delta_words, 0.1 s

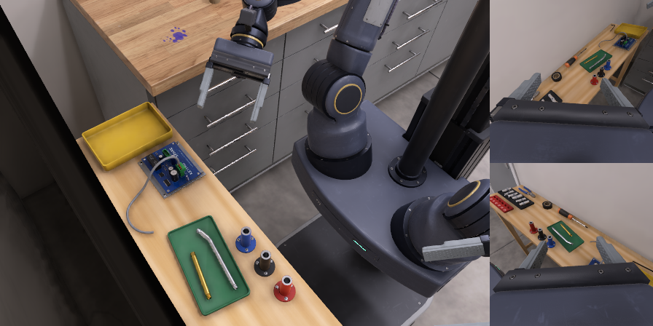R -25 612 570, -26 45 -85, -96 -17 21, 90. L 251 550 204, -89 45 6, 19 26 95, 110. Camera 836, 1 81 59, 100 -1 0

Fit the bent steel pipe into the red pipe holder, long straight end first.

R left 9 down 13 near 29 tipaway 6 ccw 5 tipright 1 close 40 L right 0
